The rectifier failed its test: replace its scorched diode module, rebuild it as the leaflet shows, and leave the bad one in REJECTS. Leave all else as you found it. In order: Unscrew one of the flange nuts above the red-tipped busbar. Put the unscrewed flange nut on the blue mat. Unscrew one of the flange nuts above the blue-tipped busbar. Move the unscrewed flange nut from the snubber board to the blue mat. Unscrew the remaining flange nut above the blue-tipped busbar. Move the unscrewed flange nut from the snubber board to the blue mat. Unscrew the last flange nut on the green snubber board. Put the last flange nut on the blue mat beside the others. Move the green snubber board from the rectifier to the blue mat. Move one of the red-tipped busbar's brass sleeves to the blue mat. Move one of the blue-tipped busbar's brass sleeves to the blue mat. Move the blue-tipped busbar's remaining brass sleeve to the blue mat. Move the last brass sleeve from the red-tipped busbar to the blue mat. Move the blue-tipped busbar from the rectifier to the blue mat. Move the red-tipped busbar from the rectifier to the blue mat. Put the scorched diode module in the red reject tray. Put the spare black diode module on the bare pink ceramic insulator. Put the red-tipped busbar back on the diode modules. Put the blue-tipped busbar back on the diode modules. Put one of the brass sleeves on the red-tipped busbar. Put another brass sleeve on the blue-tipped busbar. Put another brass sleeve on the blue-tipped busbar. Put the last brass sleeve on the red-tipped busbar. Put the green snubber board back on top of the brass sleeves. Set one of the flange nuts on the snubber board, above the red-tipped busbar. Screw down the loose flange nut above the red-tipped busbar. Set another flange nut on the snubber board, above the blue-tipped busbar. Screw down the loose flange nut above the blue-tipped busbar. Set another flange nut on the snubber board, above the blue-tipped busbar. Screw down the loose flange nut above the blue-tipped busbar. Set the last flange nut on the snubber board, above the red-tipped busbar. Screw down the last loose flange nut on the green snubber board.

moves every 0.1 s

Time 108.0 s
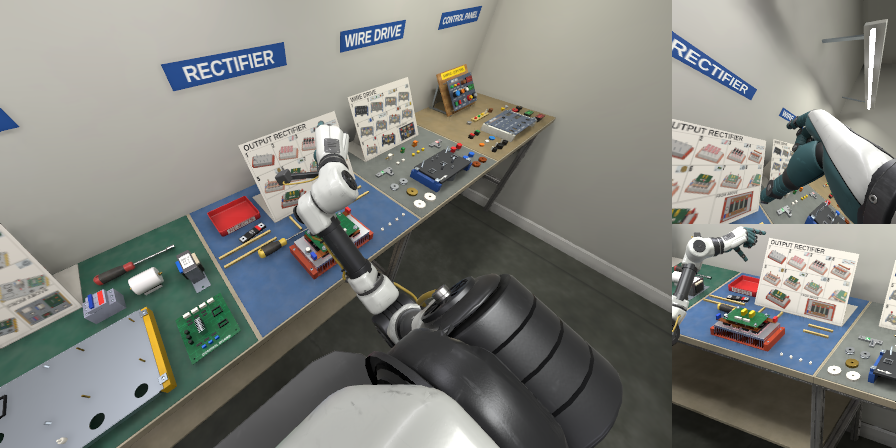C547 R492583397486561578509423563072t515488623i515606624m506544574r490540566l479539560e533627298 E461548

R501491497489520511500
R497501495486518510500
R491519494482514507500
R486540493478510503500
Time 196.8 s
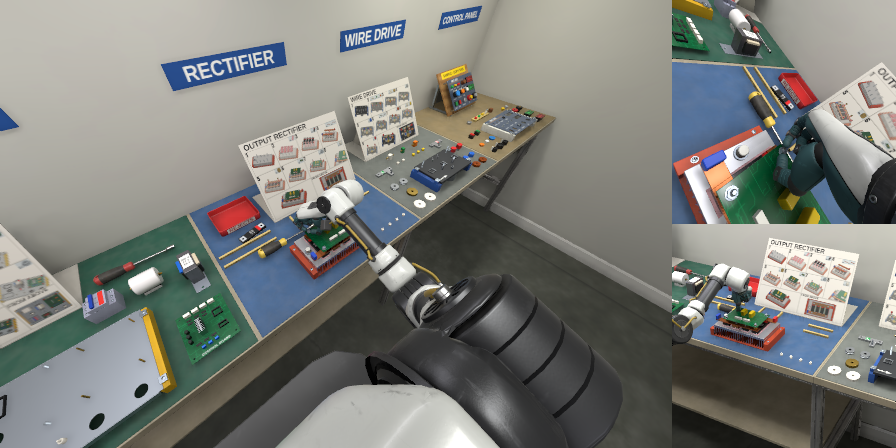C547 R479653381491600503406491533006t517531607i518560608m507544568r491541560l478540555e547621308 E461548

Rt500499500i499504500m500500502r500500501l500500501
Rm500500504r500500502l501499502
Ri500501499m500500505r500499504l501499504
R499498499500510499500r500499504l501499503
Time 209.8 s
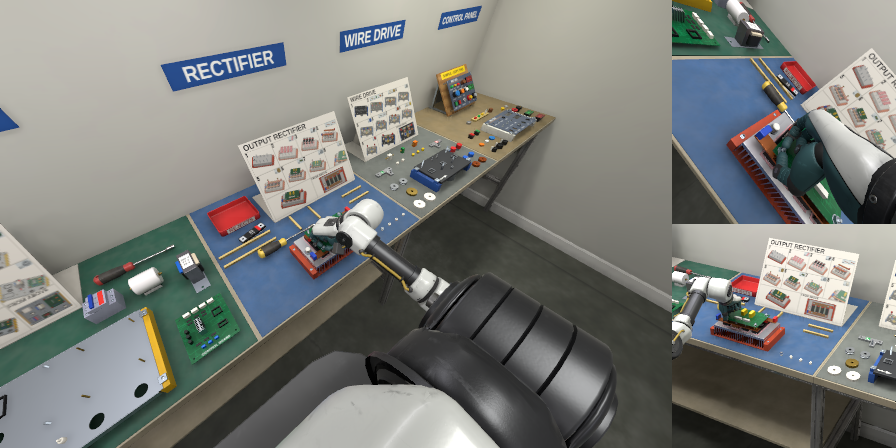C547 R492654366493600503408493539001t519534606i519556607m507544565r491540558l479540553e568620296 E461548

R497500499500452501500
R497500499500450501500
R497500498499447501500r500502499l500501499
R498500498499448501500
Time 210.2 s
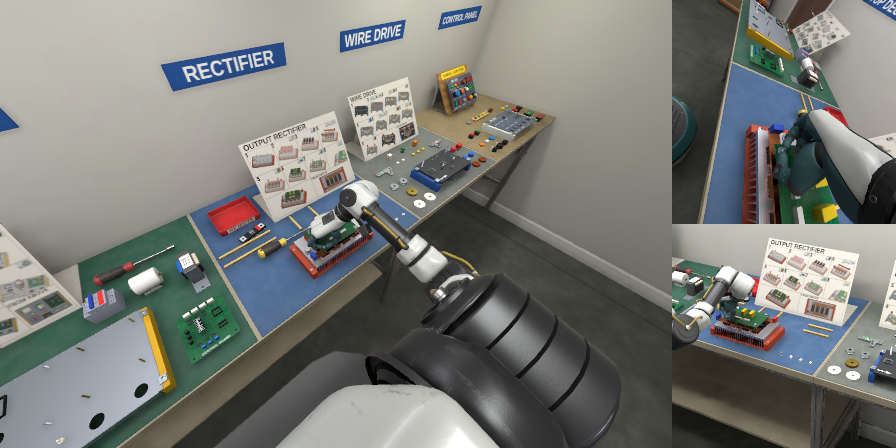C547 R491654366492600497405492469001t519534606i519556607m507545563r490541556l478541551e563615310 E461548

R498499498499465501500
hold
hold
hold
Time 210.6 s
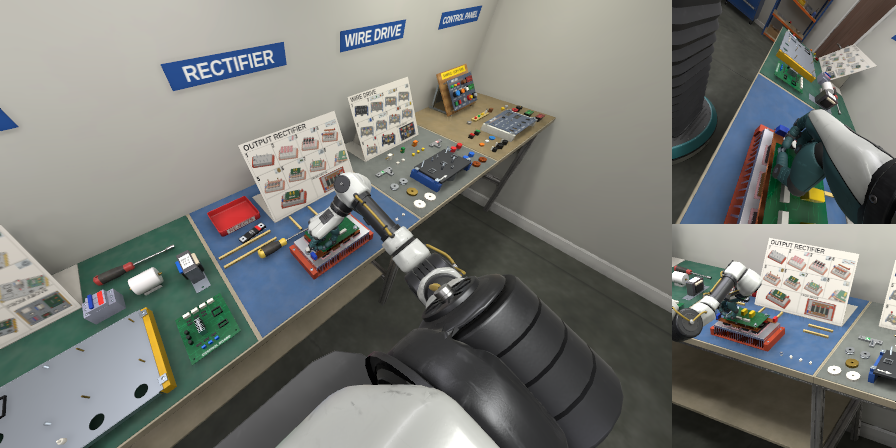C547 R491654365493600495414491450001t519534606i519556607m507545563r490542556l478542551e554615315 E461548

Rt499505497i501494497
Rt501500500i500499500
Rt500498500i500502500
Rt500495501i499504500
hold
Rt500497501i500502500
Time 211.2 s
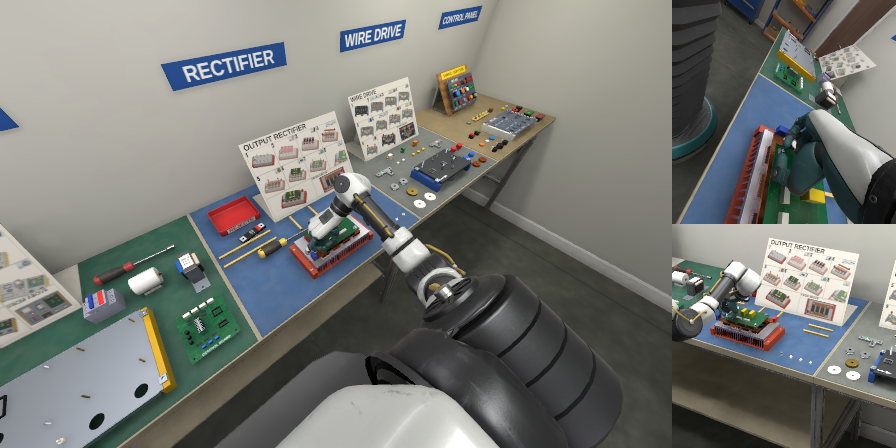C547 R491654365493600495414491450005t519532606i518559607m507545563r490542556l478542551e554615315 E461548

Rt500498500
Rt500498500
R500499500501512500500
R501498500501533499500t501497501
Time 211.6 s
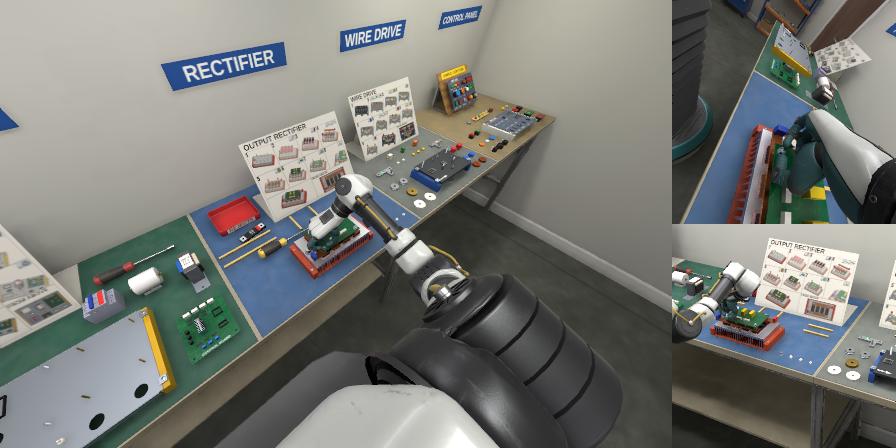C547 R491654366493600497408492461007t519531605i518560607m507545563r490542556l478542551e556615314 E461548

R502497499500548499500
R501497498500552501500
R500497498501550501500
R499497498501548501500t499503500i499502500m500499504r500500503l500499503
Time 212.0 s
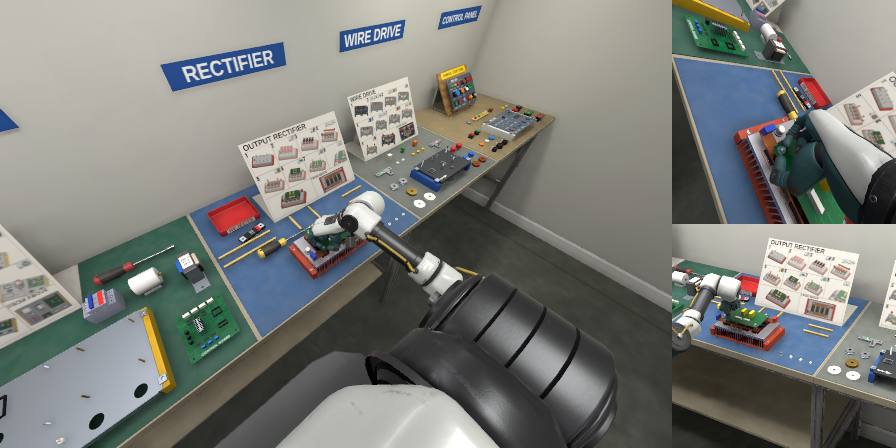C547 R492653366493600502405493531009t519528606i518560607m507545563r490542556l478542551e570616302 E461548

R498498499501547501500m500499506r500499503
R499499499501546500500m499500506r500498507l501498506
R499499499501546499500t499501500i500501500m499500506l500499503
R500499499501546499500m500500505r500499504l500500503
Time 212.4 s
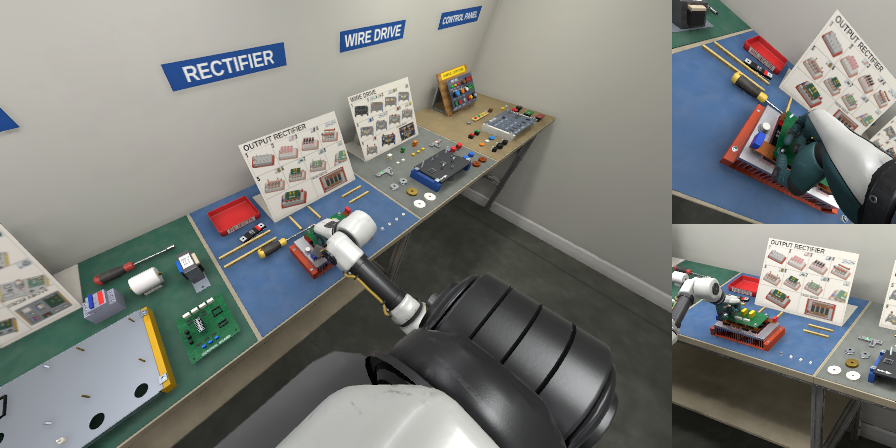C547 R492653366495600506444492583006t518532606i518562608m506544571r490540563l478540556e559628285 E461548

R500500499501547499500m500500502r500500502l500500502
R500501498501549499500m500500502r500500502
R498500498501541499500
R498499498500522499500l500500501
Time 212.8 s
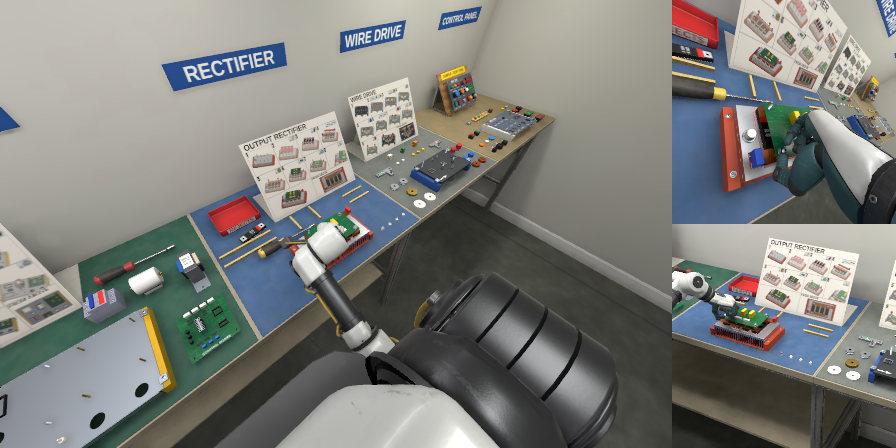C547 R493654366500600509501491600006t517532606i518562608m506543573r490540565l478540558e534634273 E461548

R499500500m500500501
Rt500499501
hold
Rt500504501i501495501l501499501
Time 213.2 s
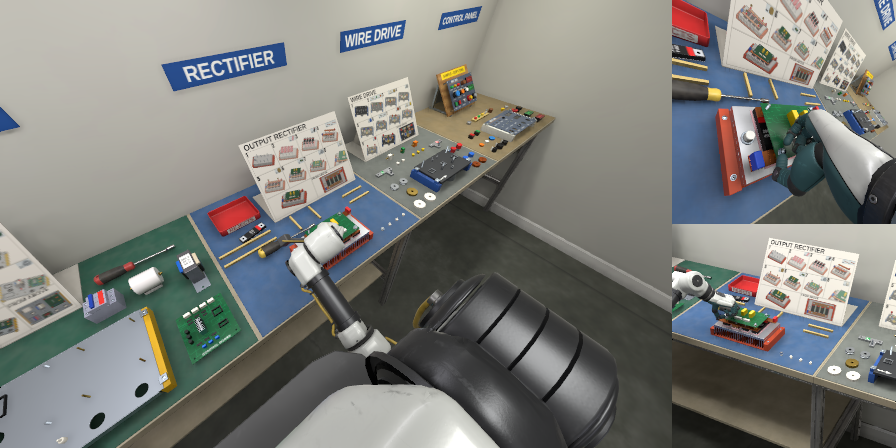C547 R493654366500600508503492600006t518532606i518562608m506543574r490540566l478540559e531634273 E461548

hold
Rt499499500i500495500
R499500500t500498500i500494500
Rt500498500i500494499
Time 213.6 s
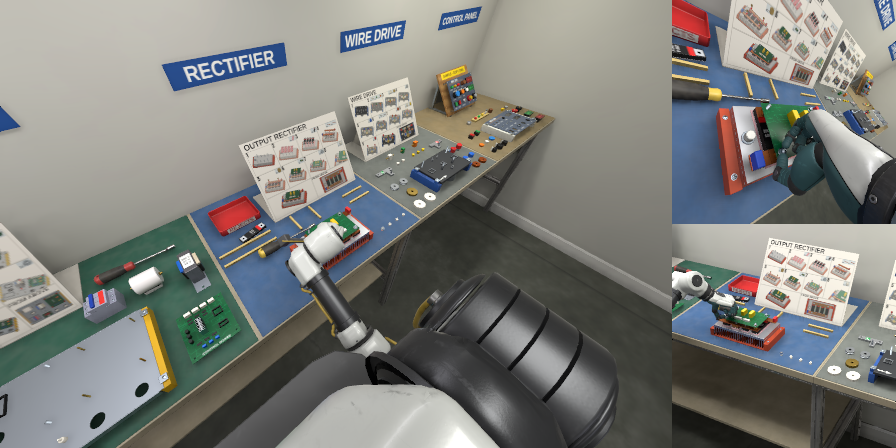C547 R493654366500600508503492600003t517532606i518556609m506543574r490540566l479539560e531634273 E461548

Rt501500500i500498499
Rt501506497i501495496m500500498r500501499l500501498
Rt501511495i502491494m500500497r500500497l500500497
R499500499500491500500t501512494i503489492m500500497l501500497
